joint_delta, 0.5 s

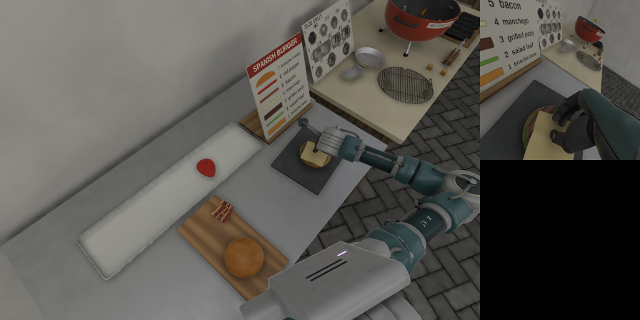R joints 96 104 -106 117 43 -76 103, 381 -547 65, 18 0 -98, 21 -98 4, 12, tips 15 33 125, 24 60 125, 6 59 125, -10 40 66, -21 39 60. Torso joints 676. Base. Camera 127 94 878, 40 -40 -83, -66 -75 4

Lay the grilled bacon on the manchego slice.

R499497500486502509494501t500500501i500500500m500504502r499500500l500500500
